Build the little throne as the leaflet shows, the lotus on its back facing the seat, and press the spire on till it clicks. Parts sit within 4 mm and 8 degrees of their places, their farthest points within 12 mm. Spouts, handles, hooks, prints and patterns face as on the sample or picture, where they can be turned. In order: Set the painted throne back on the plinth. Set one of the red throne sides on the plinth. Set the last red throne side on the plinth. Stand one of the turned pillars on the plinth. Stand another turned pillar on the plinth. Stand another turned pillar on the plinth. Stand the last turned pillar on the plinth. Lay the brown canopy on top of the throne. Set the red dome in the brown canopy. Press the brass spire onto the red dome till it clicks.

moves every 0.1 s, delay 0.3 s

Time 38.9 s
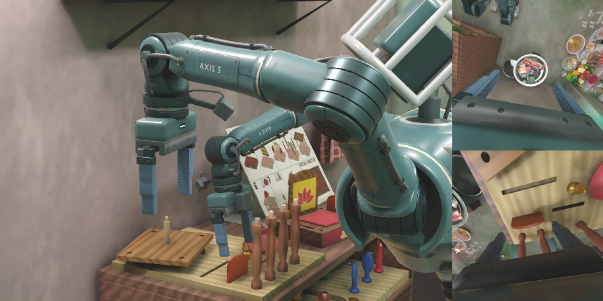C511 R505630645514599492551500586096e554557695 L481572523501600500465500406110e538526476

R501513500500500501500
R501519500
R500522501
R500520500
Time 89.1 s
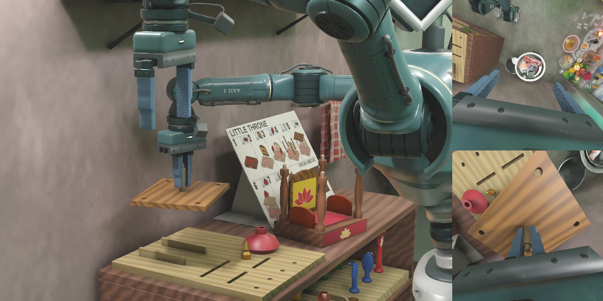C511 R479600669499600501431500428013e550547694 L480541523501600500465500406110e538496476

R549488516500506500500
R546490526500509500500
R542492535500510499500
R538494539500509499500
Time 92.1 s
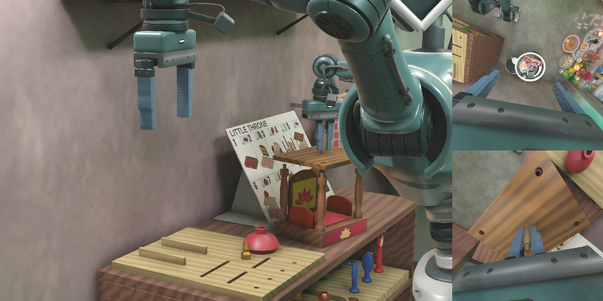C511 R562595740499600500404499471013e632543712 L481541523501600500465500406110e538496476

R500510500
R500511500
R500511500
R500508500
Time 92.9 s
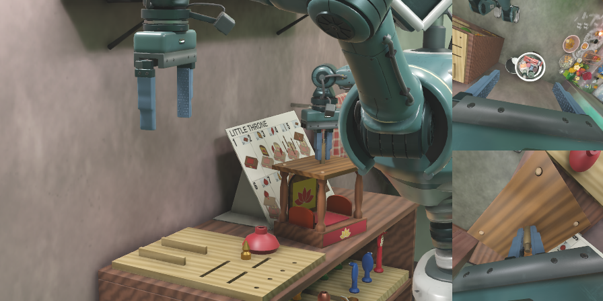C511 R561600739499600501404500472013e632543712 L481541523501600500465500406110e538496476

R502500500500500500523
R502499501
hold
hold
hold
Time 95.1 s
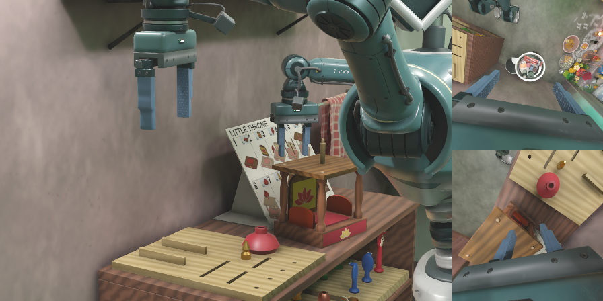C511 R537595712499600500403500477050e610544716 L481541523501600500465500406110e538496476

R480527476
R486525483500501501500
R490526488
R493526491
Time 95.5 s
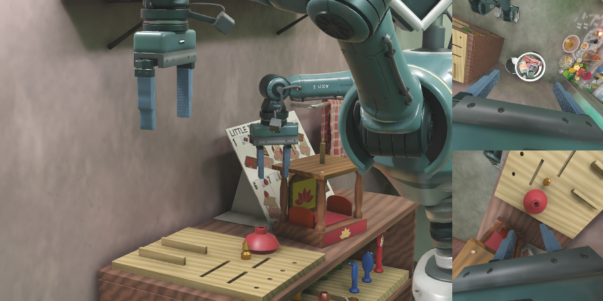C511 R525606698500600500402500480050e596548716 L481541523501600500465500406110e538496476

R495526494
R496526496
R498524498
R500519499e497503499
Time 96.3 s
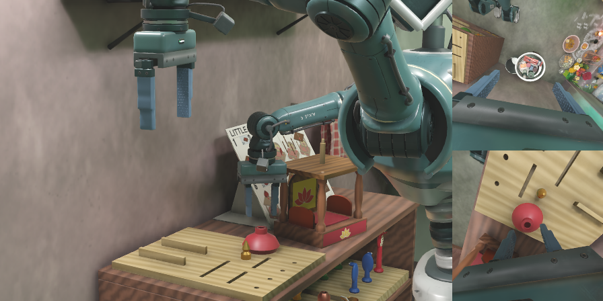C511 R520627692499600501402500480050e590555714 L481541523501600500465500406110e538496476

hold
R500508500
R500517501499500500500
R500521501
R500519501500500500460
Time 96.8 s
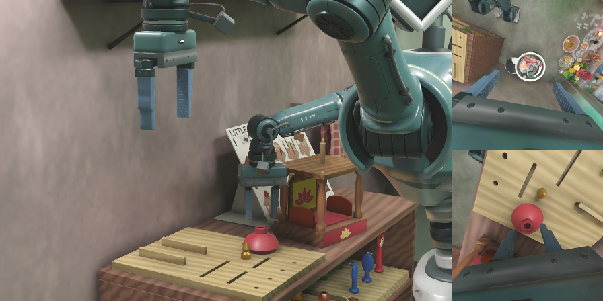C511 R520628693499600501402499480050e590555714 L481541523501600500465500406110e538496476

R500512500500500500460
R500506499500500500460
R500501500500500500460
R500500500
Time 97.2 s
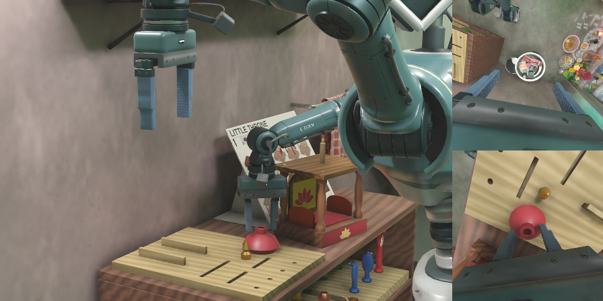C511 R520635693500600500402500480041e589558713 L481541523501600500465500406110e538496476

hold
hold
R500491500
R500481500
R500471501
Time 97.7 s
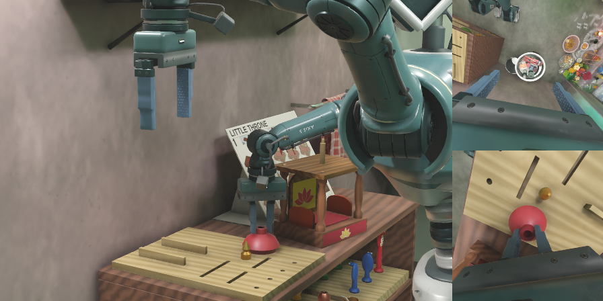C511 R520636693500600500402500480029e589558713 L481541523501600500465500406110e538496476

R501465501
R502461503
R503462504
R505461506
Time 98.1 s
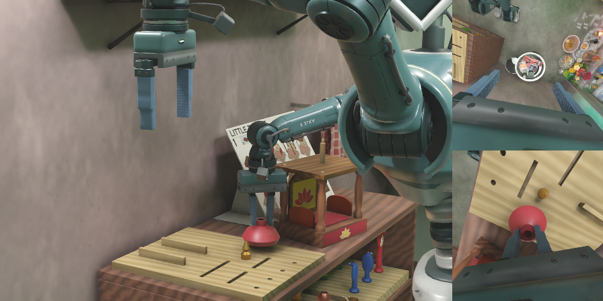C511 R520627693500600500402500480029e591554714 L481541523501600500465500406110e538496476

R506462507
R508462510
R511461513
R518462520
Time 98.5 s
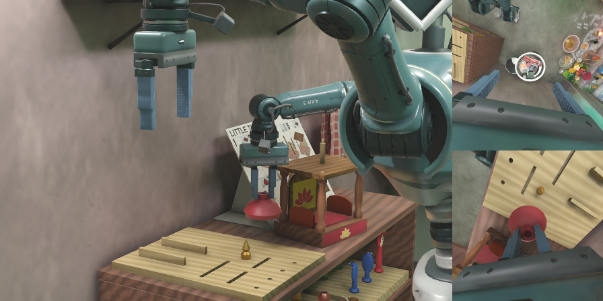C511 R521611695499600500402499480029e595549716 L481541523501600500465500406110e538496476

R523461527
R528465533
R530469536
R531472536
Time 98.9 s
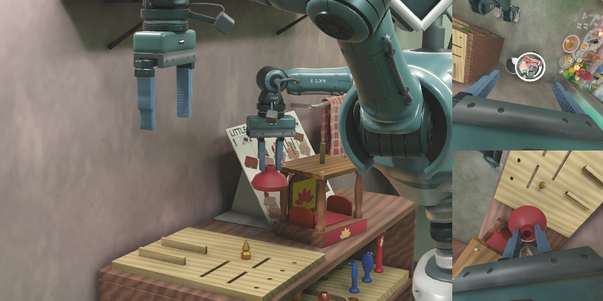C511 R528595701499600500402499480029e603545717 L480541523501600500465500406110e538496476

R531471537
R532471537
R531472536
R530474536
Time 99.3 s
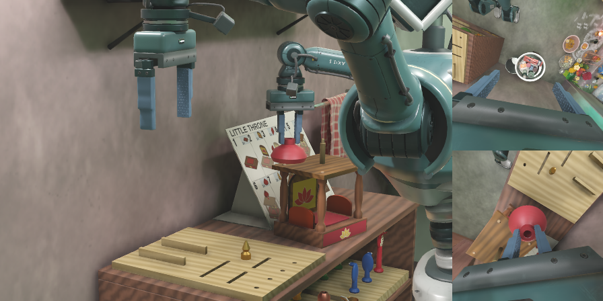C511 R541581716499600499402499480029e616542716 L481541523501600500465500406110e538496476

R529477534
R525488529
R520499523
R513510515
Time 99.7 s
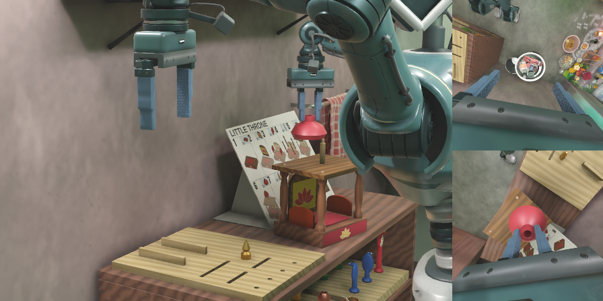C511 R554570731499600499402499480029e624541714 L481541523501600500465500406110e538496476

R505515506
R501512501
hold
hold
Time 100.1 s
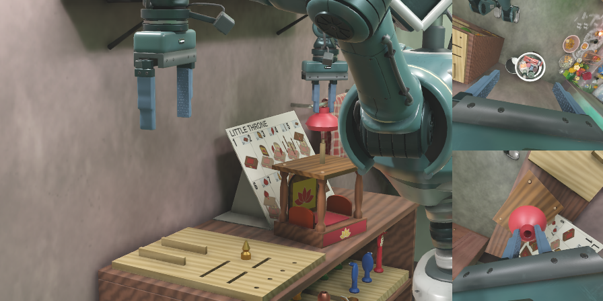C511 R562571739499600499402499480029e628542713 L481541523501600500465500406110e538496476

R500499500
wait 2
R499503500
R499506500
R500509500
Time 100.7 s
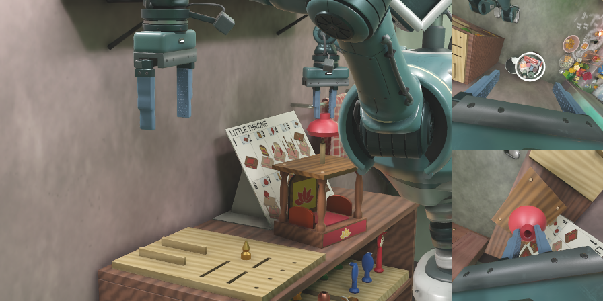C511 R562573739499600499402499480029e628542713 L481541523501600500465500406110e538496476

R500511500
R500512500
R500512500
R500511500
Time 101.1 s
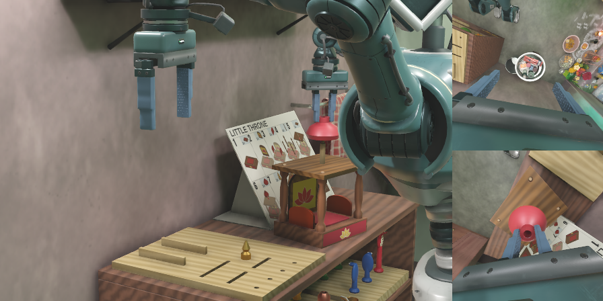C511 R561576739499600499402499480029e629542713 L481541523501600500465500406110e538496476

R500510500
hold
R500502500
R500500500
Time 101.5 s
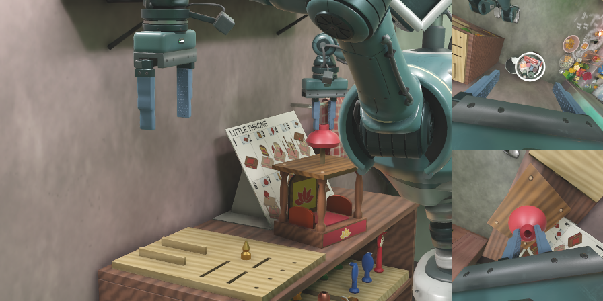C511 R561581739499600499402499480029e630542713 L481541523501600500465500406110e538496476

hold
R500500500
R500507500
R500514500
R500520500
R500522500
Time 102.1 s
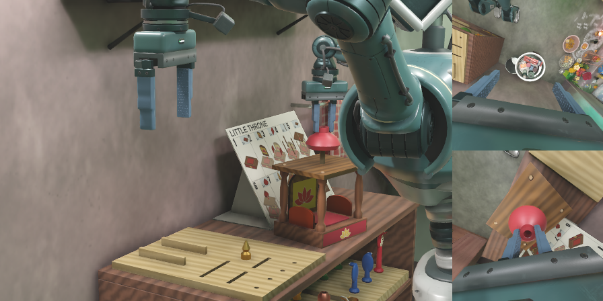C511 R561582740499600499402499480029e630542712 L481541523501600500465500406110e538496476

R500520500
R501515500
R500508500
hold
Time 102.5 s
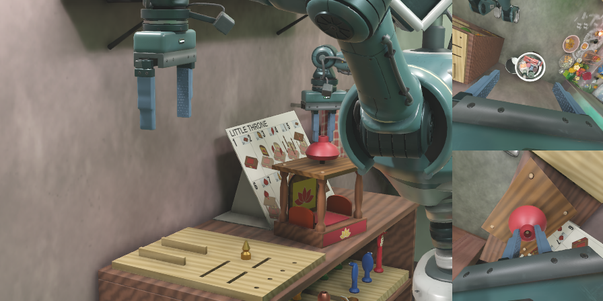C511 R561591740500600499402499480029e631542712 L481541523501600500465500406110e538496476

R500505500499500500500
hold
hold
R500502500
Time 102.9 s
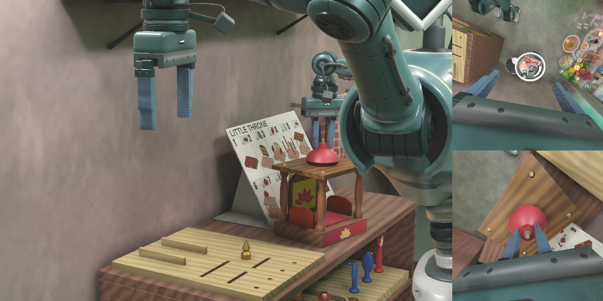C511 R561592740499600499402499480029e631542712 L481541523501600500465500406110e538496476

R500500500500500500521
R500499500
hold
hold
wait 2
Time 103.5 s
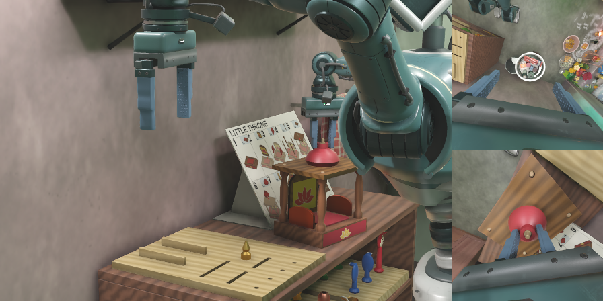C511 R561592740499600500402499480045e632542712 L481541523501600500465500406110e538496476

R500492500
R499483499
R494475492
R487475484500500500492
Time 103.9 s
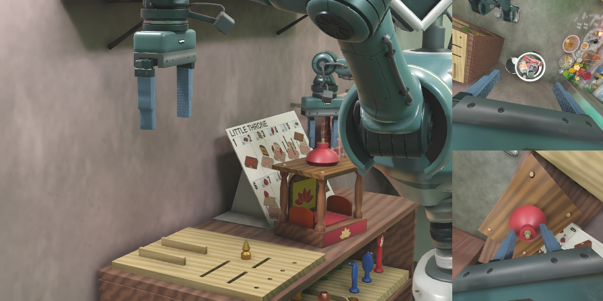C511 R561591740499600499402499480050e632542712 L481541523501600500465500406110e538496476

R479489473
R473508464
R471521461
R470525461
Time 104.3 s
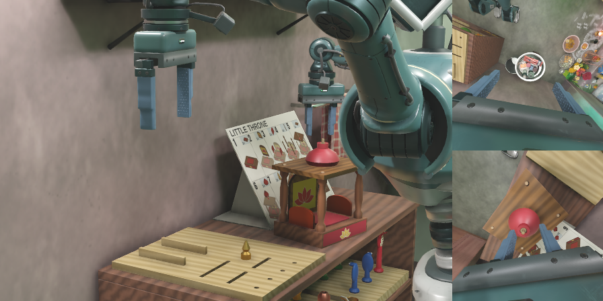C511 R556583733499600500402499480042e628542713 L481541523501600500465500406110e538496476

R471526462
R471526462
R472526463
R473526464
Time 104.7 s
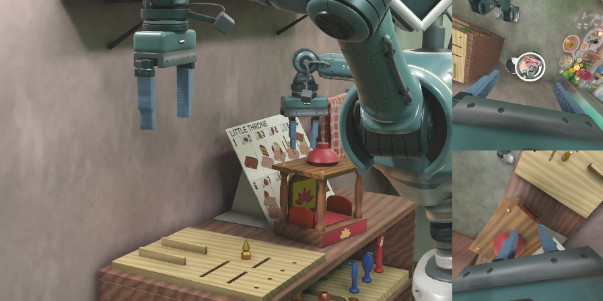C511 R543592717499600500402499480042e619544715 L481541523501600500465500406110e538496476

R472526463e465509500
R471527463e462509498
R471526463e461509496
R472527463
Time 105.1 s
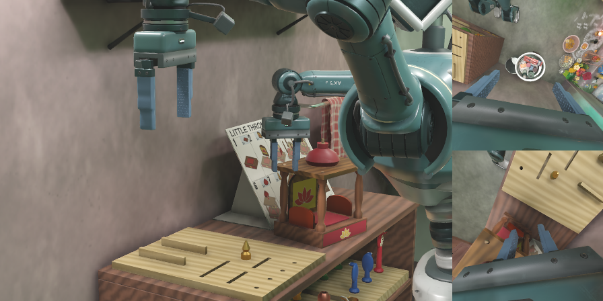C511 R531603702500600500402500480042e605548716 L481541523501600500465500406110e538496476

R474526466
R476527468
R481524475
R485522481
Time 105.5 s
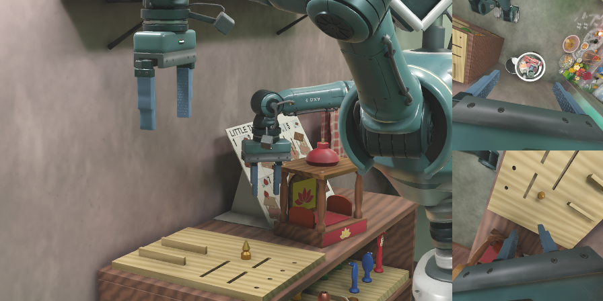C511 R519615687500600500402500480042e589553714 L481541523501600500465500406110e538496476

R489522485
R491523488
R495522492
R497518497
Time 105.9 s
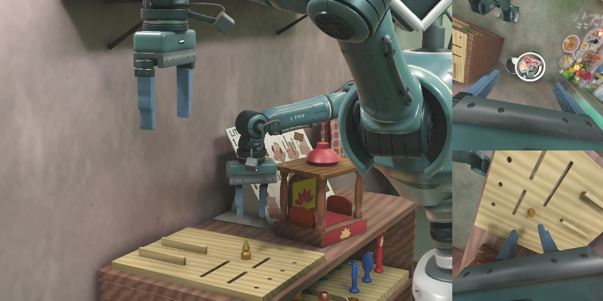C511 R512625678500600500402500480042e579559710 L481541523501600500465500406110e538496476

R499511499
hold
hold
hold
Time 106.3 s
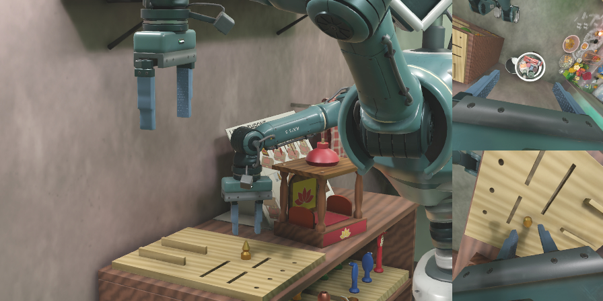C511 R510632676500600500402500480042e577562709 L481541523501600500465500406110e538496476

hold
R500505500
R500512500
R501518500
R500520500500499500500
R500518500
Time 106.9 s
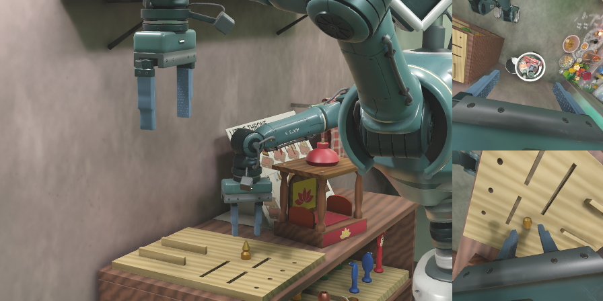C511 R510634676499600500402499480042e577563708 L481541523501600500465500406110e538496476

R500513500501500500460
R500508500501500500460
R500504500500500500461
hold
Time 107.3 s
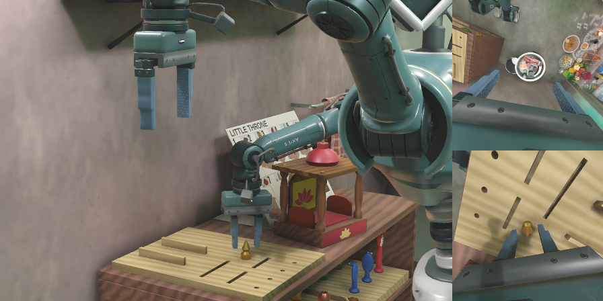C511 R510641676500600500402500479042e576566707 L481541523501600500465500406110e538496476

hold
hold
R500492500
R501482501
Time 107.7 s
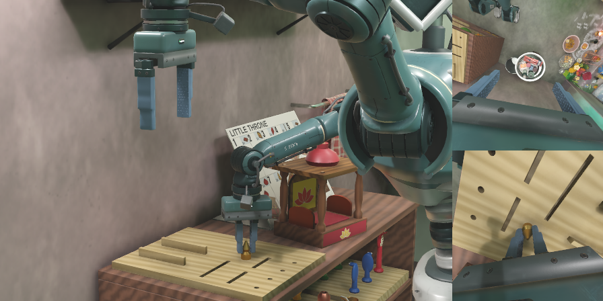C511 R510643676500600501402500480019e576567707 L481541523501600500465500406110e538496476

R503472505
R506467509
R509467513
R513468516
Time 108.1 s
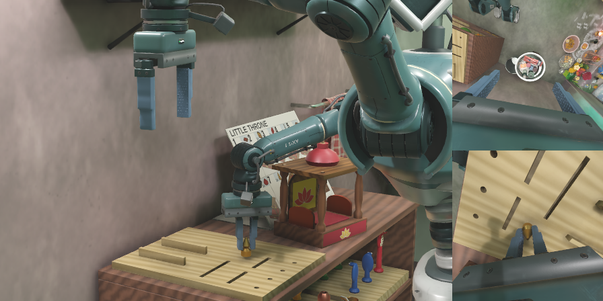C511 R511638676499600501402500480019e577564708 L480541523501600500465500406110e538496476

R518467523
R522465529
R525467533
R527469535
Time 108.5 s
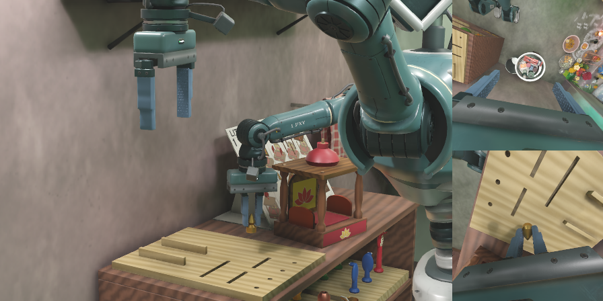C511 R515624682499600500402500480019e586557713 L480541523501600500465500406110e538496476

R528470536
R527470536
R528469537
R528469537
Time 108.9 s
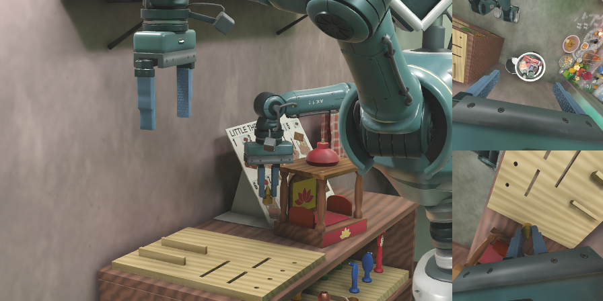C511 R526610696499600500402499480019e601550716 L481541523501600500465500406110e538496476

R528470536
R528470537
R527471536
R528470537
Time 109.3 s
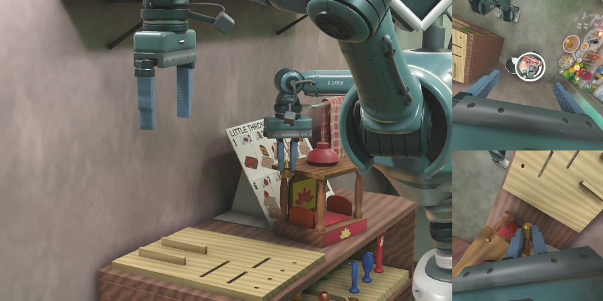C511 R539597711499600500402499480019e616545716 L481541523501600500465500406110e538496476

R527470536
R526473535
R523479530
R519487525
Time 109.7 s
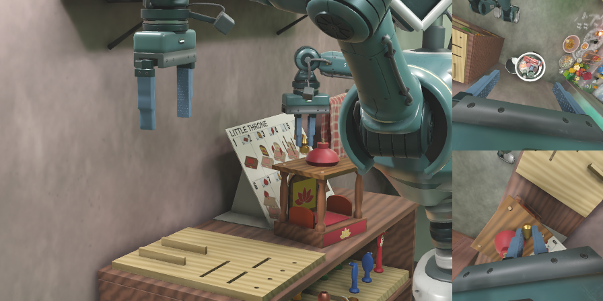C511 R551585726499600500402499480019e625543714 L481541523501600500465500406110e538496476

R513499517
R508508510
R503508504
hold
